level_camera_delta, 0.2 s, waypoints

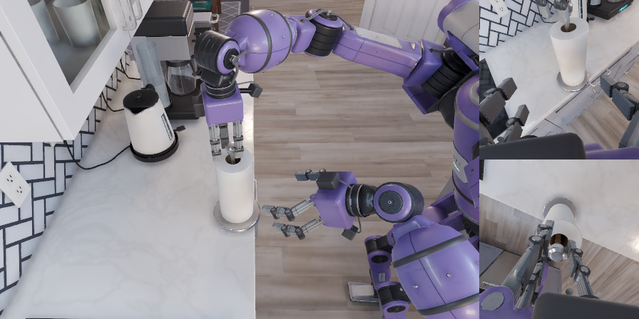R -54 543 569, 0 100 0, -18 0 98, 30. L 79 591 450, -74 50 46, 52 0 85, 128. Camera 828, -3 72 69, 100 4 0

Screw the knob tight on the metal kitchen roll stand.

R500500505500545500495 L500500500500500500501
